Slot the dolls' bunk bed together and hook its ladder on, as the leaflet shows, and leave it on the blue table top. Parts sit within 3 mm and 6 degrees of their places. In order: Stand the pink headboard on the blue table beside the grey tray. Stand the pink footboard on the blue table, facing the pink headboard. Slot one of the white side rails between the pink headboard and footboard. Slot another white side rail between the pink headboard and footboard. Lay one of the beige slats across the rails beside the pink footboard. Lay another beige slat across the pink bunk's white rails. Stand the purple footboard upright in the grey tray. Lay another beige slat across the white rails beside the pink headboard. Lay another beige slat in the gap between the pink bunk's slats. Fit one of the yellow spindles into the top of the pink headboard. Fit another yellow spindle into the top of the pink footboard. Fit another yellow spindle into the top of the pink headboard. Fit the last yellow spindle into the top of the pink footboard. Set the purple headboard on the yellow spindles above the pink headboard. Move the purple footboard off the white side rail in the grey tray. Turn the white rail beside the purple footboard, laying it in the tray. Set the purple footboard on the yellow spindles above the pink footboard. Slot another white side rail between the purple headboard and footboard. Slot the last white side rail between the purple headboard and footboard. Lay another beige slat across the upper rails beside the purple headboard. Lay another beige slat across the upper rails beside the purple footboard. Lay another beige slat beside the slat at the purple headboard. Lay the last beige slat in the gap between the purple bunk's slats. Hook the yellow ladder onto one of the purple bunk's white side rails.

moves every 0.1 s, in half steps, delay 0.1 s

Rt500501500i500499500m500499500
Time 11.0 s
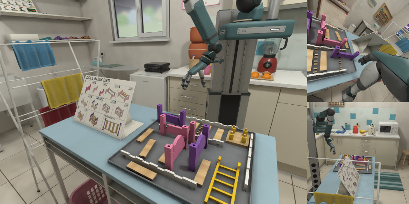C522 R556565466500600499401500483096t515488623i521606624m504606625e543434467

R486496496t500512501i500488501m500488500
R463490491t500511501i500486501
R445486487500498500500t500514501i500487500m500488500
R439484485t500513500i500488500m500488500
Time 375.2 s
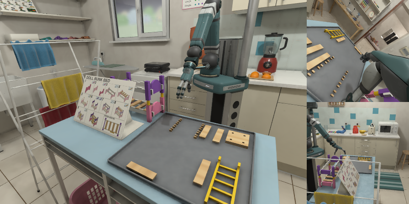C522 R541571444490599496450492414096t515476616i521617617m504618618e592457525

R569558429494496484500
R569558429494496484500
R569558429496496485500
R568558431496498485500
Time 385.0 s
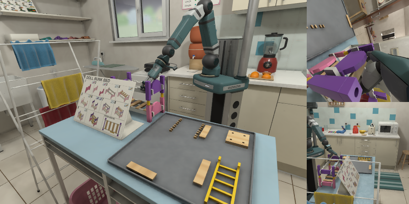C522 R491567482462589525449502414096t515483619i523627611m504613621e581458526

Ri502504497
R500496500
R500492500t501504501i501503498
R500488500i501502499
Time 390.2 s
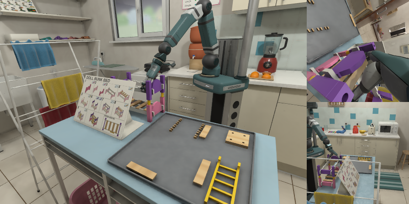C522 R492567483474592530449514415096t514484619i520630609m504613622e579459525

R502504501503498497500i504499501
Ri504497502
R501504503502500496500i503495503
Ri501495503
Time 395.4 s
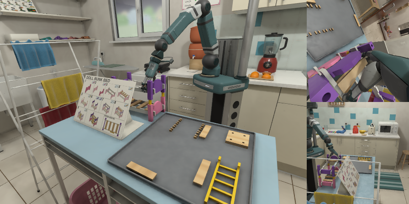C522 R492565483482592536452524415096t514487621i525628611m504611622e577460524

R497500501
R496500500i500500499
R494500498i501500500
R493500497
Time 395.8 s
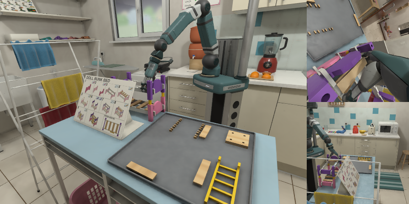C522 R491565483482592536452524415096t514487621i522629609m504610622e577460524

R493498495i501500501
R493498495
R493500495
R493500497
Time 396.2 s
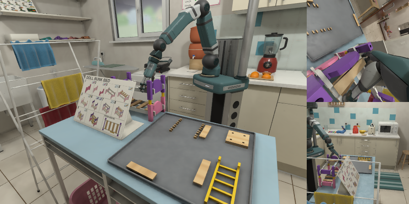C522 R490565482482592536452524415096t514486621i523629610m504610623e575460523

R494500498
hold
hold
R499494497500504496500
R498490495500508489500
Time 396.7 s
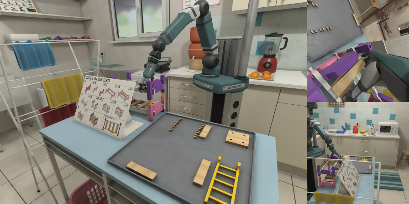C522 R489565482482592536452524415096t514487621i523629610m504610623e574461523

R499490493501510487500
R499490493501510487500i500498502
R499490493501510487500
R499490493501510487500
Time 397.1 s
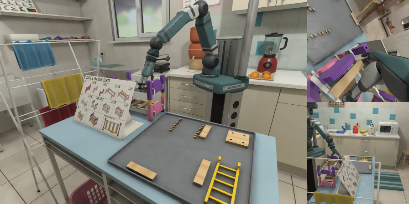C522 R489563480493593537449529419096t514487621i523629611m504610623e573462522

R498490495501510487500i500498502
R498490495501512487500i500498502
R499490493500512489500
R501490494502510490500i501501500
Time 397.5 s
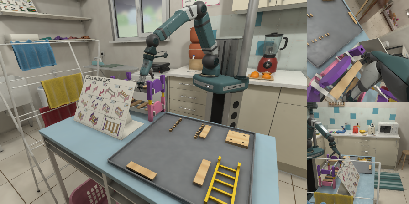C522 R489560479505592538445534424096t514487621i523626613m504610623e570463520

R502492494503510488500i501502499
R501492492503512488500
R502492490503512488500i500501499
R504492491503510488500i500502499
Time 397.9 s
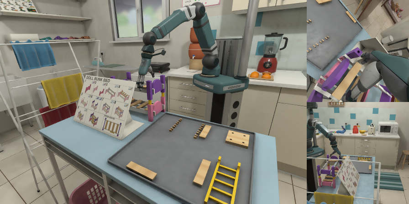C522 R490558477516591539442540429096t514487621i524628613m504610623e567465518

R505492493503510488500
R505492493503510488500
R504494491505510489500i500499500
R504494491505512489500i500499501
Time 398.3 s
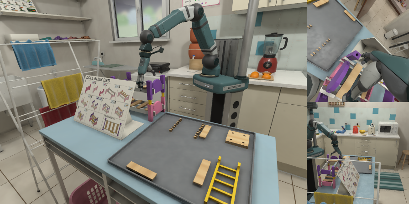C522 R491556475528587539441548436096t514486621i524629611m504610623e564467516

R503494493505512489500
R503492493504510491500
R503492493504510491500
R504496495503508493500i500501499
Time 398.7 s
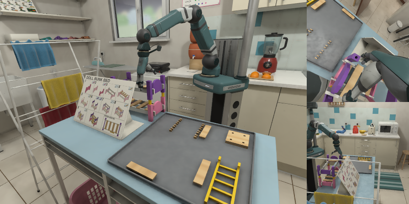C522 R492555474538584539439555442096t514486621i524628612m504610623e561469514

R502498496502504496500
Ri500502498
Ri500502498
hold
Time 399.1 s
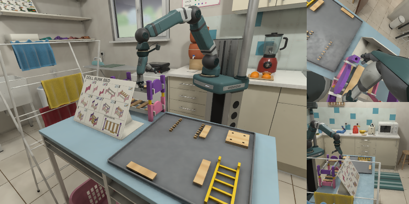C522 R493554473541582539439557445096t514487621i524626613m504610623e560470513

Ri500502498
R502500505i500502498
R503502508
R504500506i500502498
R503500503
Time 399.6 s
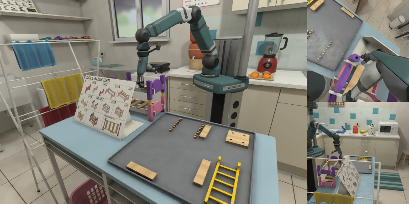C522 R493554474541582539439557445096t514487621i524624615m504610623e561469514

R503500503i500502498
hold
R502500501i500502499
R502500501
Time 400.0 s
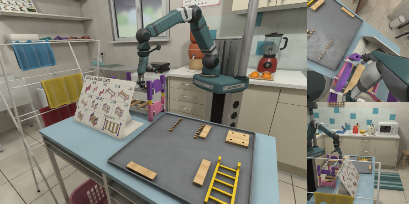C522 R494554474541582539439557445096t514487621i523623616m504610623e561469514

R504500502
R504500502i500502499
Ri500502498
R503500499
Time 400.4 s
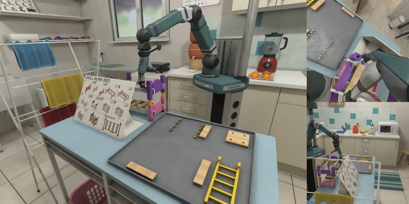C522 R495554475541582539439557445096t514487621i524625614m504610623e562468515

hold
R502500501i500502499
hold
hold
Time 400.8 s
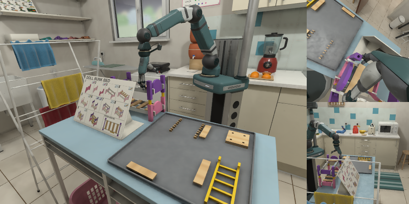C522 R495554475541582539439557445096t514486621i523625615m504610623e562468515

Ri500502499
R498500499i500502498
R494500499i500502498
R490500502500502500500
R486498507500504500500i501502499
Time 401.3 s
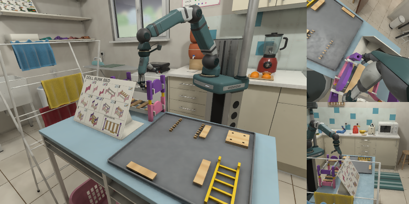C522 R494554474541582539439557445096t514486621i523625614m504610623e562468514

R483498510500504500500
R483500510500504500500
R487500510i500502498
R495500507500502500500i500502498
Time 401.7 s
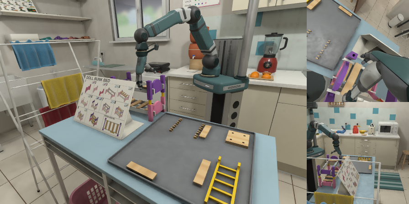C522 R491554476543582538438557446096t514487621i524627613m504610623e559470515

R502500505i500501499
hold
R504500502i500499501
R504500502
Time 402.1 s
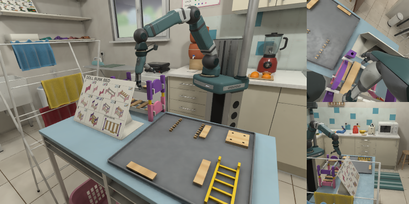C522 R491554477543582538437557447096t514486621i524628612m504610623e559469515

Ri499500500
R504500502i500501500
hold
R504498502
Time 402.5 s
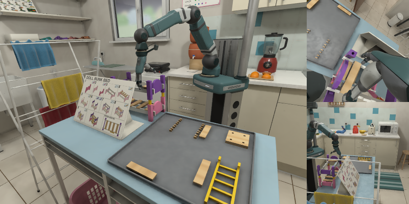C522 R491554478543582538437557447096t514486621i524629612m504610623e560469515

Ri500502498
Ri500502498
hold
hold
Ri500502498
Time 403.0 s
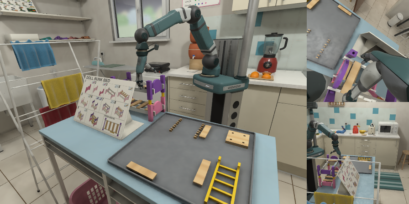C522 R492554478543582538437557447096t514487621i524626614m504610623e560469516

hold
R502500501i500502498
R501500503i500502498
hold
Ri500502499
hold
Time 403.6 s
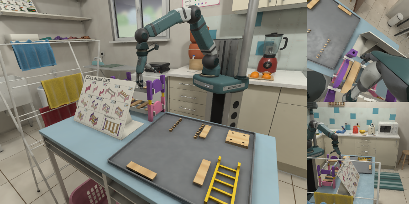C522 R492554478543582538437557447096t514487621i523623615m504610623e561469516

hold
R496480494t500490496i498492503m500508496
R494460484499498502500i498492503
R505460467498496506500
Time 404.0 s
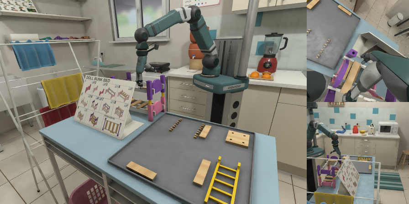C522 R491552478543582538437557447096t514485620i523623615m504611622e561469516

R520470448495494507500t501497498
R535474428493492512500
R547480416489490515500
R559500417487490514500t500499500
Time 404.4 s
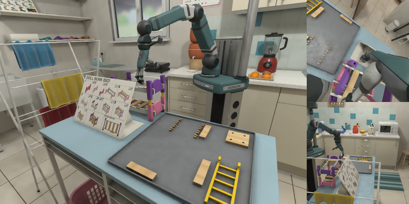C522 R495545466536586536437551442096t515477617i522617617m504618619e565467514

R568522422486490513500
R572542433486490513500
R575554441485492511500
R577562448485492511500
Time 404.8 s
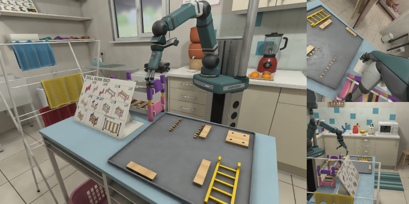C522 R510551448523593529437537431096t515476617i522617617m504618619e576463512

R577566452485492509500
R577570457486492507500
R576574459484492506500
R575576462484492506500
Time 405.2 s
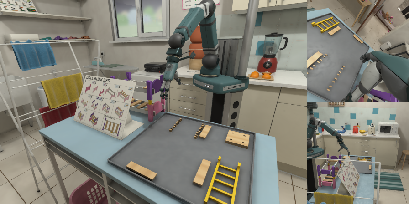C522 R524564439516596521439526425096t515476617i522617617m504618619e580462511

R574576464484492506500
R575578467485492504500
R574578469485492504500
R572578468483490504500
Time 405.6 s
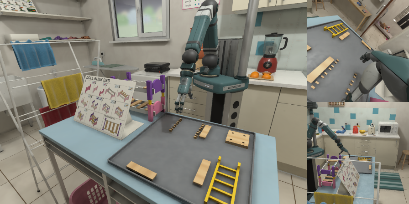C522 R539580431511599511444515419096t515476617i522617617m504618619e581464505

R572578468484490502500
R569576471485492500500
R563568475487492501500
R550552480489494500500
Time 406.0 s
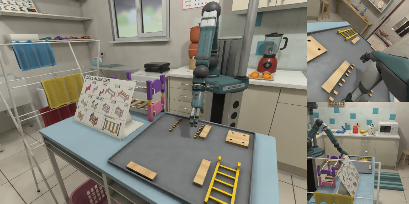C522 R556599423508600499450503413096t515476617i522617617m504618619e581471491

R534536486492496499500
R518518493496498500500
hold
hold
